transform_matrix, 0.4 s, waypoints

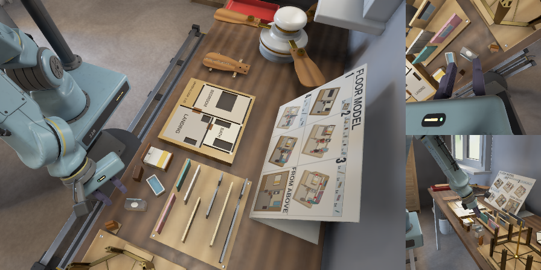R 440 -238 146, 46 -16 -88, -46 -89 -7, 31. Base. Camera 694 -287 688, -18 47 -87, 93 36 0
matrix: 0.765 -0.455 0.456 0.440 -0.431 -0.887 -0.163 -0.238 0.478 -0.072 -0.875 0.146; gripper: 0.031
base: 0.000 0.000 0.000

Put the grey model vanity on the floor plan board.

matrix: 0.849 -0.016 0.528 0.455 -0.030 -0.999 0.017 -0.233 0.528 -0.030 -0.849 0.121
